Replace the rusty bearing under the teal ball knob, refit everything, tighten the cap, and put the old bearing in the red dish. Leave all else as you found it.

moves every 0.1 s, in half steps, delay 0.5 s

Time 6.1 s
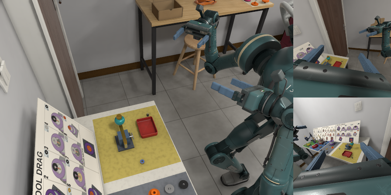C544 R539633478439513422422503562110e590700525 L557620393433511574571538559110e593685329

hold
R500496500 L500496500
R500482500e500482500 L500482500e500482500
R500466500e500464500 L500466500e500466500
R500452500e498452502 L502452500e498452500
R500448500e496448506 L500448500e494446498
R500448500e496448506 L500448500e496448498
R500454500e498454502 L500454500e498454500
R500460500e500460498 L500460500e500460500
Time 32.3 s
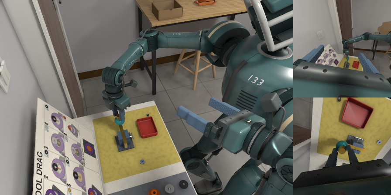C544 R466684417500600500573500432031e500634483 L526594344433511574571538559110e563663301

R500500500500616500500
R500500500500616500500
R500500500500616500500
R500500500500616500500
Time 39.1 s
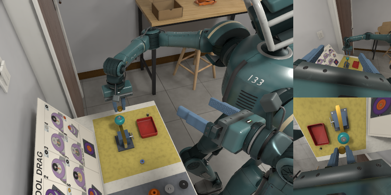C544 R467680424498600499404498473022e502636488 L526594344433511574571538559110e563663301

R503548518500538500500
R503548514500538500500
R502550510500536500500
R500550506500528500500
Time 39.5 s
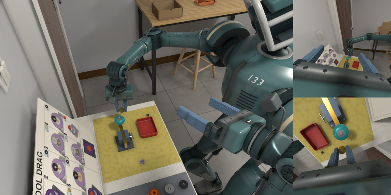C544 R467689430499600500400499501022e505639494 L526594344433511574571538559110e563663301

R500544502500516500500
R500534498500506500500
R502522498
hold
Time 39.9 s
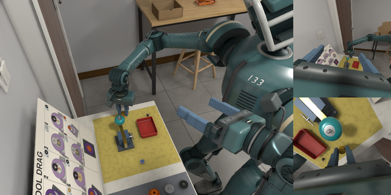C544 R468699433499600500404499528022e507643497 L526594344433511574571538559110e563663301

hold
hold
R500500502500500500510
hold
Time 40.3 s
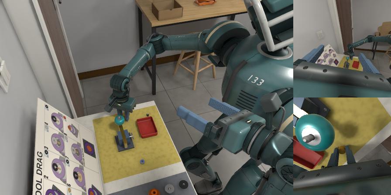C544 R468707434499600500408499538022e508647497 L526594344433511574571538559110e563663301

R500500500
hold
R500488500
R500464500
R498444498498506502500
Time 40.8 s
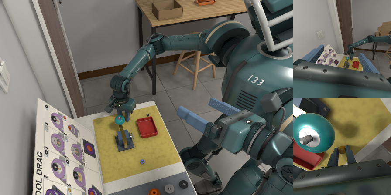C544 R468708434499600500407499538028e508647497 L526594344433511574571538559110e563663301

R498438496496518506500
R496444496494528510507
R496448492494532512500
R496452488493534514508
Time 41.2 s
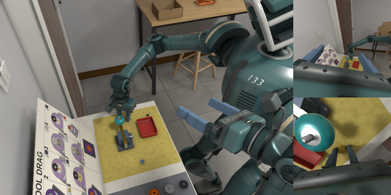C544 R468706434499600500407499538032e508647497 L526594344433511574571538559110e563663301

R495454482491534514500
R495456478488534512507
R495458472488534510500
R495464466488534510504e490486488
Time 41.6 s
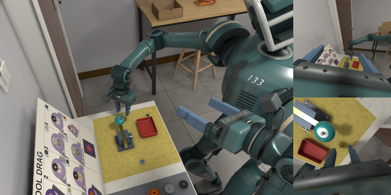C544 R467694433493600497414496551039e508643499 L526594344433511574571538559110e563663301

R494468460486534513500e487490481
R494476456486534513500
R494490454486532511500
R494502460486528509500
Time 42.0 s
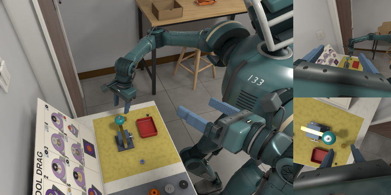C544 R467684429482598493430493571053e508641500 L526594344433511574571538559110e563663301

R497512474488522506500
R500514488492514504500
hold
hold
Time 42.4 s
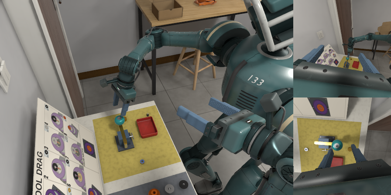C544 R466679421472595489449495586057e506640497 L526594344433511574571538559110e563663301

hold
R498524502
R498548502
R500558502
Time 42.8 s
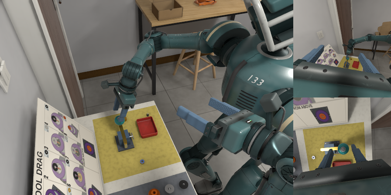C544 R465680416466593487462500592057e505642494 L526594344433511574571538559110e563663301

R500548502
R500528502
hold
hold
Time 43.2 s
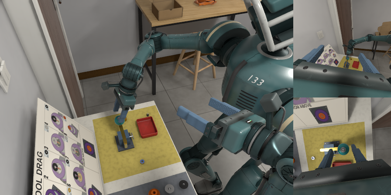C544 R465684416466593487462499592057e506643494 L526594344433511574571538559110e563663301

hold
hold
R500500500500500500481
hold
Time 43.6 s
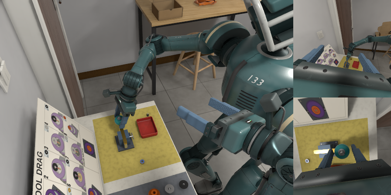C544 R465692417466593487462499592057e507647494 L526594344433511574571538559110e563663301

hold
hold
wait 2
R500496500
R500478500
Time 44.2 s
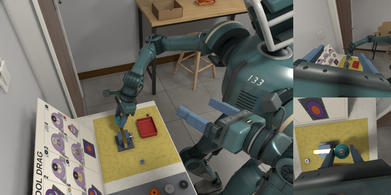C544 R465692417466593487461499592044e507647494 L526594344433511574571538559110e563663301

R500454500
R500436500
R500428498
R498424494500496500500
R493426486500492500500
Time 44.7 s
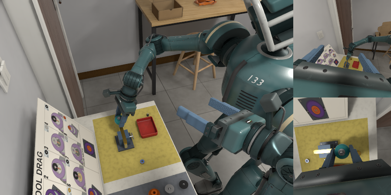C544 R465691417467593487461499592043e507647494 L526594344433511574571538559110e563663301

R478460463502486498500
R465500437502482498500
R461540426500480500500
R463562431498482502500
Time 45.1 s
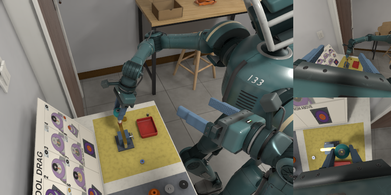C544 R465678416466593486461500592043e506642494 L526594344433511574571538559110e563663301

R468580443498482502500
R470586447498482502500
R476590455500482500500
R482590463500482500500
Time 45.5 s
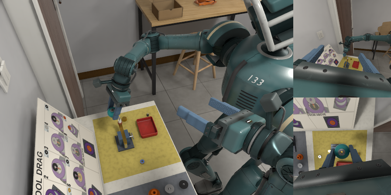C544 R460672407469594484452499588043e502639486 L526594344433511574571538559110e563663301

R489582478498486502500
R496568492498490502500
R500546498
R500530498
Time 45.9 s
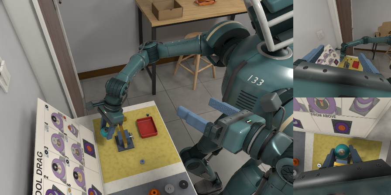C544 R453688395471594480441499580043e500645475 L526594344433511574571538559110e563663301

R500514500
hold
hold
hold
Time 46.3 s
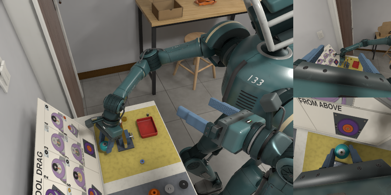C544 R451704391473593477433499575043e501651470 L526594344433511574571538559110e563663301

R500502500500500500510
hold
hold
hold
R500494500
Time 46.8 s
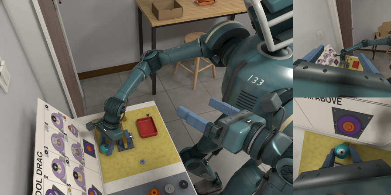C544 R451706391473593477433499575043e502653469 L526594344433511574571538559110e563663301

R502472504500506500500
R504444510500512500488
R511420526500518500500
R522410541502522498479
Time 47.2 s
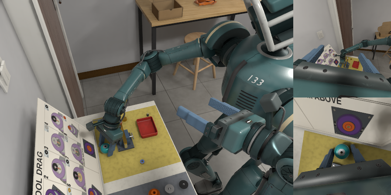C544 R451706391473593477433499575053e502653469 L526594344433511574571538559110e563663301

R530412559502522498500
R539424568500522500494
R543440580500524500500
R545458582502522500500
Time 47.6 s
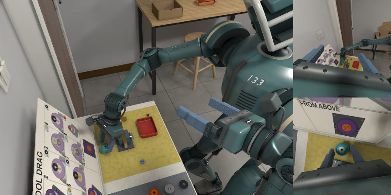C544 R452699392472593478437499578045e501651471 L526594344433511574571538559110e563663301

R537490565502518498500e520490559
R524516541500512498500e515498535
R511520520
R504508506500502500500
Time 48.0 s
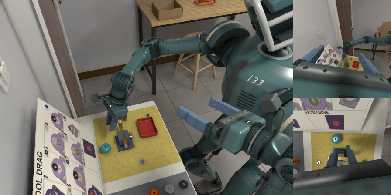C544 R459682405468593483451500587026e501644481 L526594344433511574571538559110e563663301

hold
hold
R500524500
R500544500
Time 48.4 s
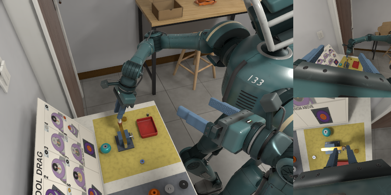C544 R465680416467593486461500592026e505642493 L526594344433511574571538559110e563663301

R500552500
R500544500
R500526500
R500510500
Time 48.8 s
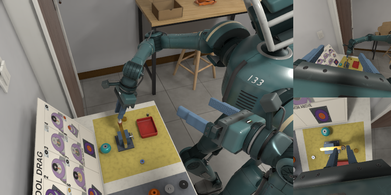C544 R465681417467593487462500592026e506642494 L526594344433511574571538559110e563663301

hold
hold
R500500500500500500484
hold
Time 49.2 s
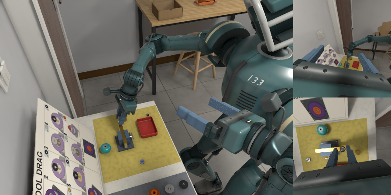C544 R465691417467593487462499592026e507646494 L526594344433511574571538559110e563663301

hold
hold
R500496500
R500474500
R500450500
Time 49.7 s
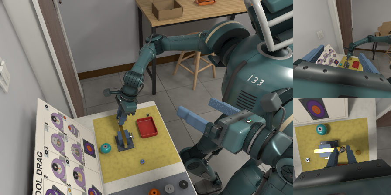C544 R465691417467593487462499592020e507647495 L526594344433511574571538559110e563663301

R500430500
R494430504
R475458521
R452500540500498498500
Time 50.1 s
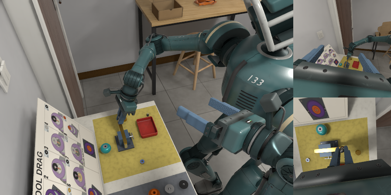C544 R465690417467593487462499592013e507647495 L526594344433511574571538559110e563663301

R438542551
R440570548500496500500
R448588544
R455594538
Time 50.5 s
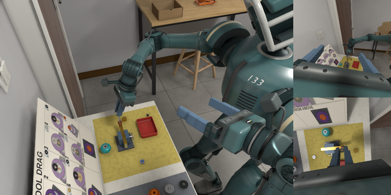C544 R465677417467593486461500592013e505642494 L526594344433511574571538559110e563663301

R467590527500498500500
R479578517
R490556506500498502500
R496538502
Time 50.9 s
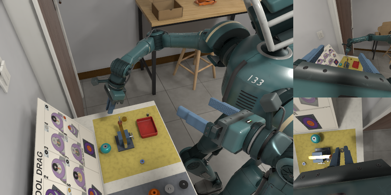C544 R453686427468594486460500591013e508643498 L526594344433511574571538559110e563663301

R500516500
hold
hold
hold
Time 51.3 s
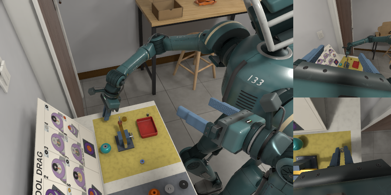C544 R446704432468594486458500591013e510649499 L526594344433511574571538559110e563663301

R500500500500500500510
hold
hold
R500500500
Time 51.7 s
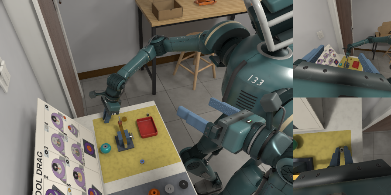C544 R446707432467593486458499591013e511651498 L526594344433511574571538559110e563663301

R502490498
R506470496
R512444490500502498500
R521428483e488466500
R529418475502502498505e486464497
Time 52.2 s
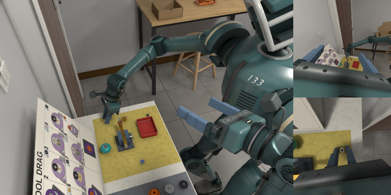C544 R446707432467593486458499591023e511651498 L526594344433511574571538559110e563663301

R535416471e486472491
R539418464500502498505e485476487
R543424462
R546442460500502498500
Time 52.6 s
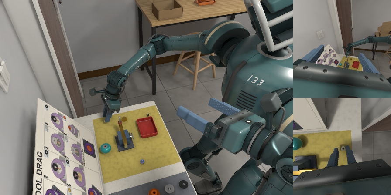C544 R447701431468594486458499591023e510649499 L526594344433511574571538559110e563663301

R548470458502502498500
R541502464502502498500
R521524481
R508528496500502500500
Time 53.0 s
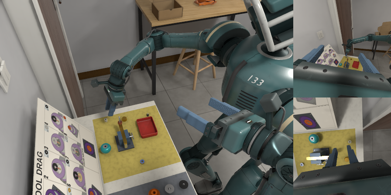C544 R455684425468594487460499592031e507642498 L526594344433511574571538559110e563663301

R502516500
hold
hold
R498516500
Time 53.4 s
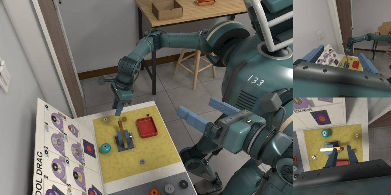C544 R464677417469594488461499592031e505641493 L526594344433511574571538559110e563663301

R498532500
R500544500
R502546500
R500540500
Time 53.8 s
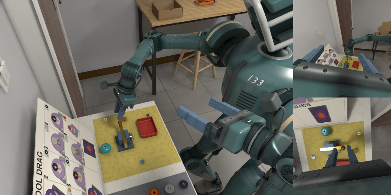C544 R465681416469594488462499592031e505642493 L526594344433511574571538559110e563663301

R500532500
R500516500
hold
R500500500
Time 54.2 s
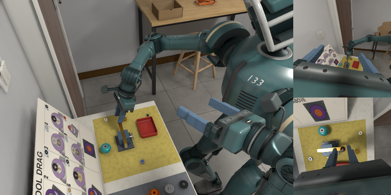C544 R465687416469594488462499592031e506644493 L526594344433511574571538559110e563663301

hold
R500500500500500500483
hold
hold
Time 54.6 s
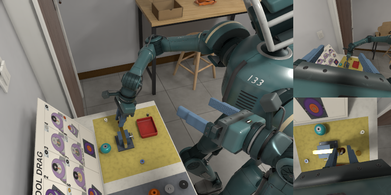C544 R465693416469594488462499592031e507647493 L526594344433511574571538559110e563663301

hold
R500496500
R500476500
R500452500
R500434500
